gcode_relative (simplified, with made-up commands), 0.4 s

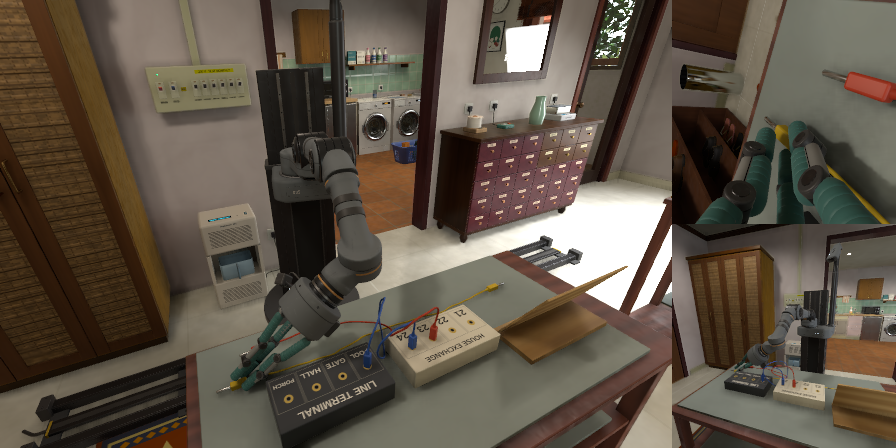R 755 -165 32, 20 -77 -61, -92 8 -39, 15. Base. Camera 1175 -50 521, -89 13 -44, 17 98 -4

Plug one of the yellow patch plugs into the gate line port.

G91 G1 X-0.9 Y0.7 Z26.5 A3.9 B-1.2 C-2.6 S0.4
